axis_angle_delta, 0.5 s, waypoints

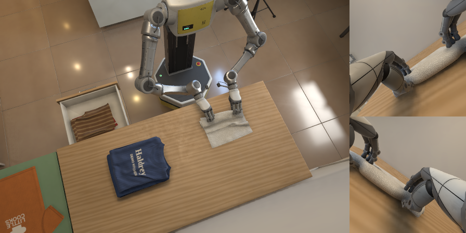R 630 -55 832, 59 9 -80, 80 9 60, 28, tips 15 30 133, 24 73 135, 6 76 135, -11 74 132. L 641 115 832, 58 -9 -81, -80 9 -59, 26, tips 16 -33 132, 24 -73 134, 6 -78 135, -11 -75 131. Base. Camera 1081 -469 2459, -31 11 -94, 33 94 0

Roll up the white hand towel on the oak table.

right position: 0.3 0.0 -0.3; rotation: 0.09 -1.00 0.00 0.9; gripper: 0.0; thumb: 0.1 1.9 -0.5; index: 0.0 -1.3 -0.2; middle: 0.0 -1.0 -0.1; ring: 0.0 -0.7 0.0
left position: 0.3 0.0 -0.4; rotation: 0.03 -1.00 0.00 1.1; gripper: 0.0; thumb: 0.1 -1.7 -0.4; index: -0.1 1.2 -0.3; middle: 0.0 1.0 -0.2; ring: 0.0 0.7 0.0
base: 0.0 0.0 0.0
